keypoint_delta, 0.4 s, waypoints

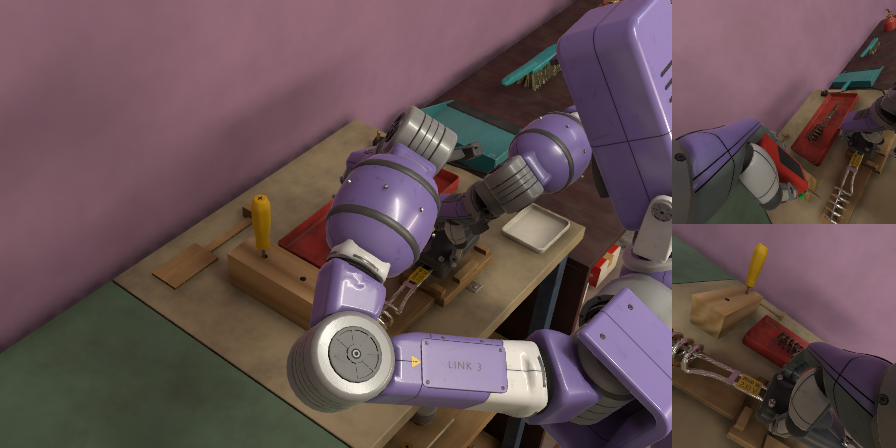R 192 1005 1129, -3 100 1, -76 -3 65, 53, tips 13 13 124, 24 81 125, 6 82 125, -10 43 55. L 77 795 982, -2 100 3, 43 4 -90, 35, tips 14 -23 124, 23 -72 125, 5 -74 125, -13 -64 121. Base. Camera 1926, 1 64 77, 100 -2 0

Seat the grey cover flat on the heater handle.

R504505503483499504506499485t505550481i498472494m499474492r500500500 L500499500494499514507500486t510446469i497538483m500524490r502495501 B500500500
